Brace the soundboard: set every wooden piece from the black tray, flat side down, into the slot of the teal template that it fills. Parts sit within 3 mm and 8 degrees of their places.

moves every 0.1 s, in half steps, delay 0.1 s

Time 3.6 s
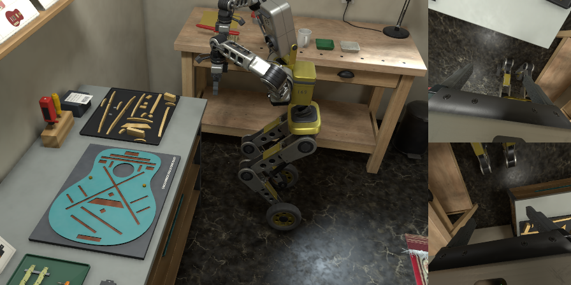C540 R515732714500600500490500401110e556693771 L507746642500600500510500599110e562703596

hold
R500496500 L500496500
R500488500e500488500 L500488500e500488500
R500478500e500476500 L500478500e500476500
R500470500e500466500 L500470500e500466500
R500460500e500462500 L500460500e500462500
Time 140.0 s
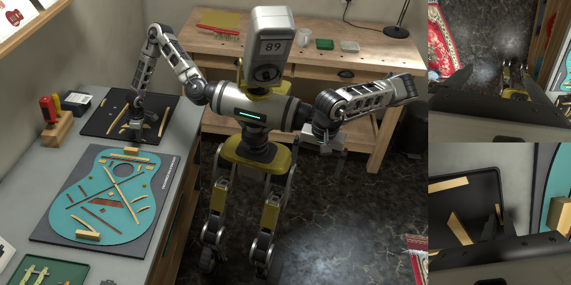C540 R422794605500600501493501400012e449676624 L574695455500600500408500538110e634652495

R501502502
hold
hold
hold
R498504501500500500516
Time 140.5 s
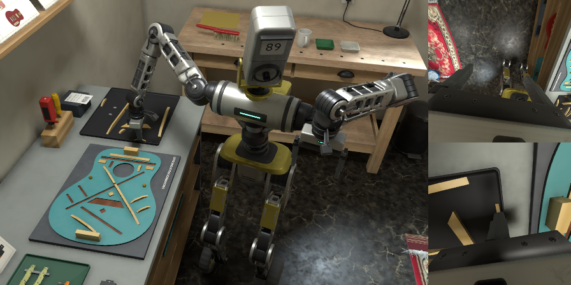C540 R422794604500600501493501400000e449675625 L575695455500600500408500538110e634652495

hold
hold
R500500500
hold
hold
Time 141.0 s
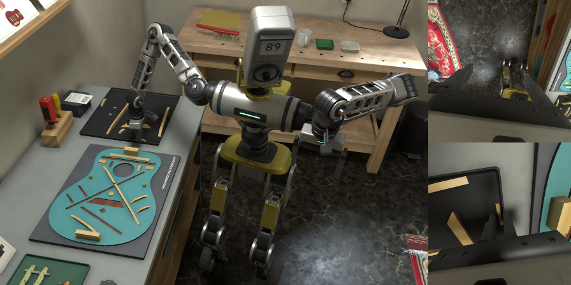C540 R422794605500600501493501400016e449676624 L574695455500600500408500538110e634652495

hold
R500486500
R500474500
R501470502
R500472500
R500482500
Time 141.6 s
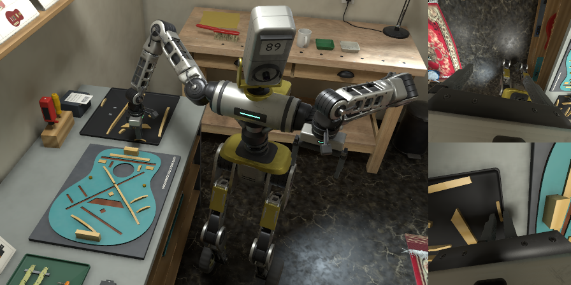C540 R422789605500600501493501400016e454672625 L574695455500600500408500538110e634652495

hold
hold
hold
hold
R502516499498502501500
R502530499498504501500
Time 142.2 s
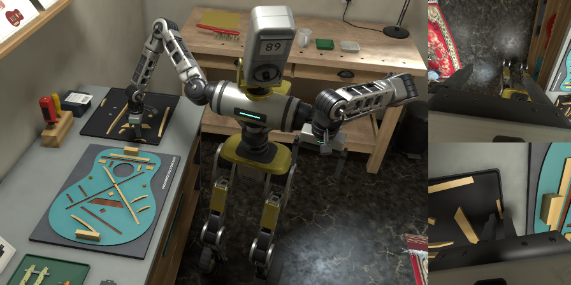C540 R422788605500600500493500400016e453672625 L574695455500600500408500538110e634652495

R499530498e483520500
R500522500
R500514500
R500510500
hold
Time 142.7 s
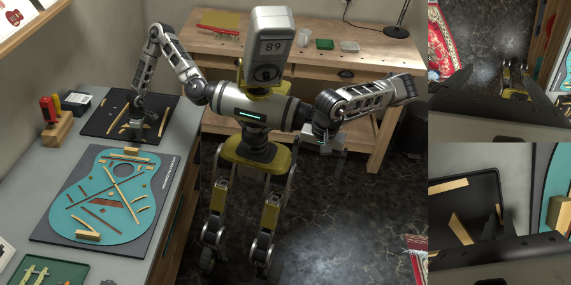C540 R422794604500600500491500400016e450676625 L574695455500600500408500538110e634652495

hold
R500500500500500500484
hold
hold
hold
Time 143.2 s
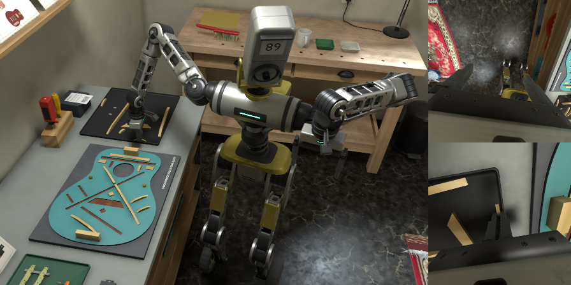C540 R422795604500600500492500400006e450676625 L574695455500600500408500538110e634652495

hold
hold
R500486500
R497470497500502500500
R487454477500508500500
R475446452500514500500
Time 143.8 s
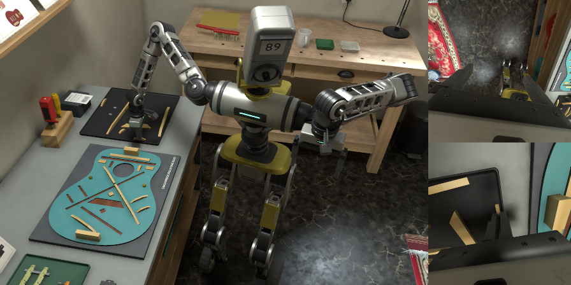C540 R421790604500600500490500401006e453673625 L574695455500600500408500538110e634652495

R462456429500518500500
R452470416499522498500
R447486409499522498500e449524475
R448496406500522500500e443534471
R448500406501522502500e441538465
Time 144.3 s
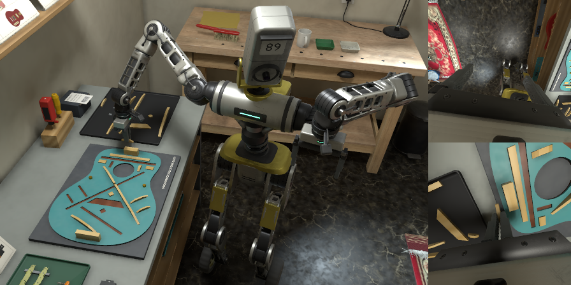C540 R409781582501600500471500404006e442676618 L574695455500600500408500538110e634653495

R448500406499522503500
R448500406498522501500
R446500407500522500500
R446502407500522500500
R448502406498522501500
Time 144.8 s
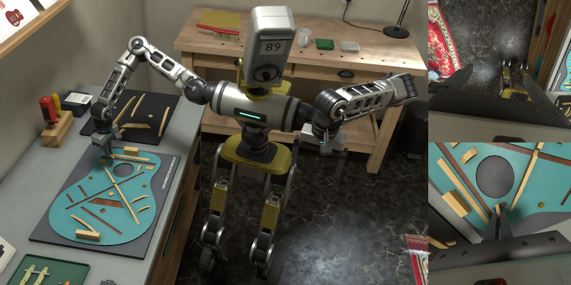C540 R395781556501600500452500413006e427690606 L574695455500600500408500538110e634652495

R448500406499522503500
R448500406501522502500
R446500407501522502500
R446502407499522503500
R450512410498520505500
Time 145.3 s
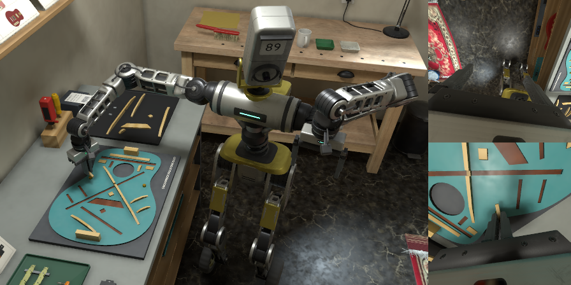C540 R380781530500600500434500425006e417713587 L574695455500600500408500538110e634653495

R452524416497520508500e493554410
R458536431495518510500
R467542449495514510500
R481530473497508508500
R493510492
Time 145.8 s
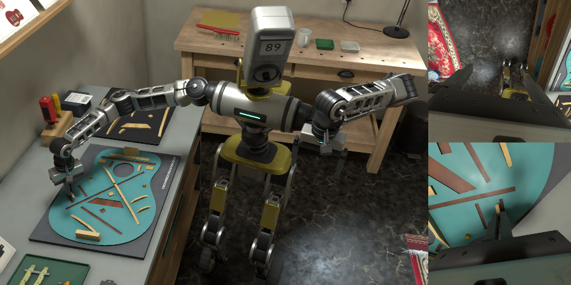C540 R370789512495600497422494437006e417724569 L574695455500600500408500538110e634653495

hold
hold
R498504501
R500508500
R504506499
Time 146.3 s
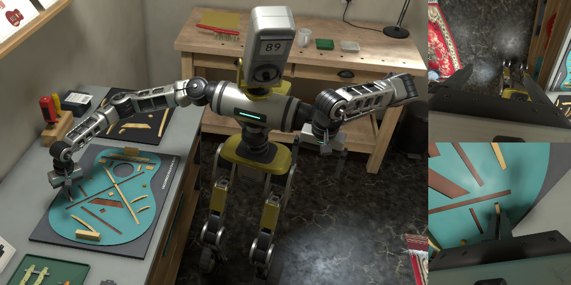C540 R369790511493600497422493438006e417724569 L574695455500600500408500538110e634653495

R507504497
R508504499
R503502501499500498500
R500504500503500492500
R498506501508500486500
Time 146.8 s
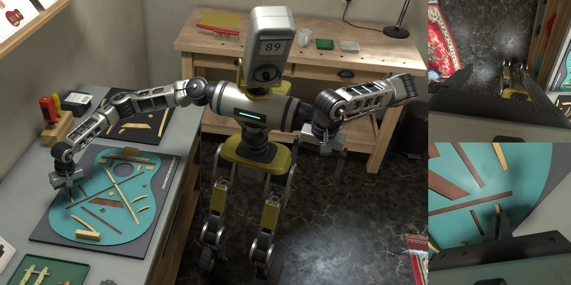C540 R370791511494600496422493438006e417724568 L574695455500600500408500538110e634653495

hold
R500502500501500497500
hold
hold
R500502500502500499510
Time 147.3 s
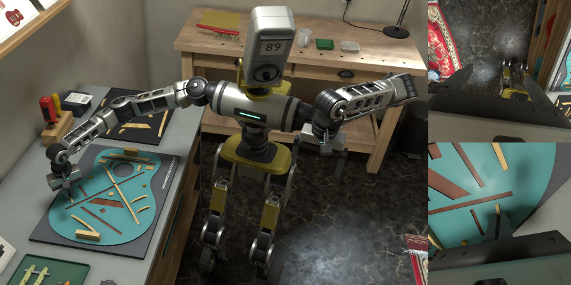C540 R370791511500600499422499438006e418725564 L574695455500600500408500538110e634653495

R498502501500500500507
hold
hold
hold
hold
R500490500
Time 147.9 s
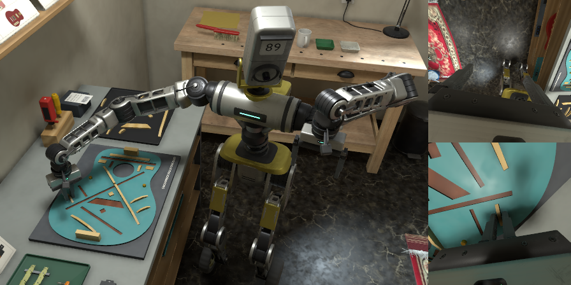C540 R369792511500600499422499438013e418725564 L574695455500600500408500538110e634653495

R501478504
R506468528500504500500
R513466555500510500504
R519472581500514500500
R522480594500516500500
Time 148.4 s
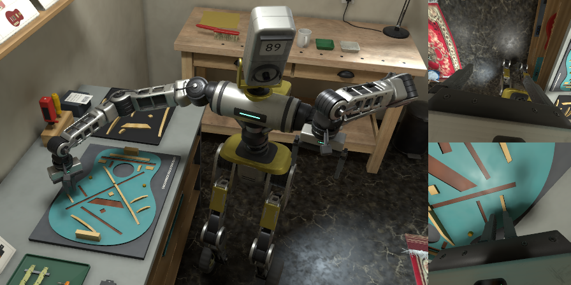C540 R372785519499600499419499441017e417718578 L574695455500600500408500538110e634653495

R523490603501516497500
R524498606501514497500
R525500608500514500500
R527500608500516500500
R526500606499516498500
